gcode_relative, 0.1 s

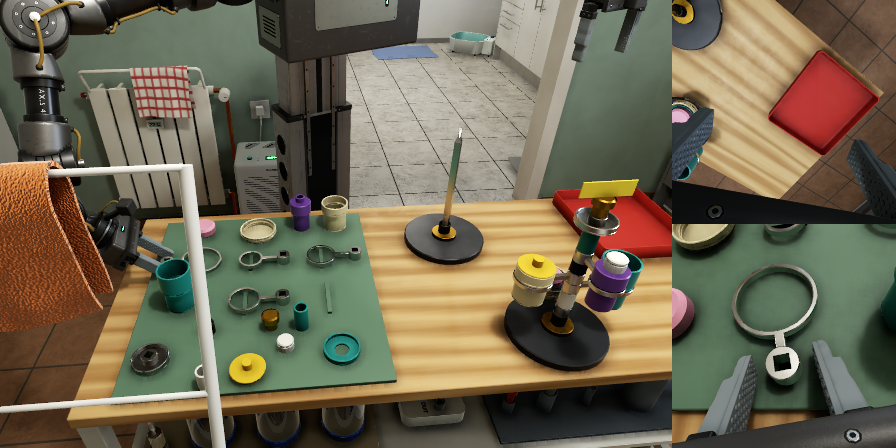R 305 -541 26, 18 69 -71, 97 -25 0, 47. L 562 264 393, 0 0 -100, 0 100 0, 110. Base. Camera 1121 -602 647, -71 39 -58, 48 87 0

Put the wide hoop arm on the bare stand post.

T1 G91 G1 X-0.1 Y0.0 Z0.0 A0.0 B0.0 C-0.5 S6.5
